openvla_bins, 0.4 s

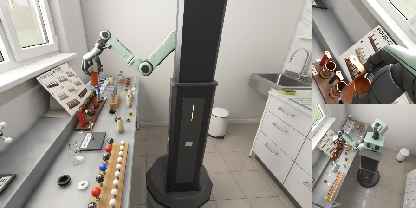R -434 -216 1135, -1 90 44, -84 23 -49, 41, tips 20 25 149, 31 84 150, 8 85 149, -13 52 67. Base. Camera 627, 1 -90 -44

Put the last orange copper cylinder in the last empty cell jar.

128 128 128 128 128 128 58 128 128 128 128 128 128 128 128 128 128 128 128 142 128 128
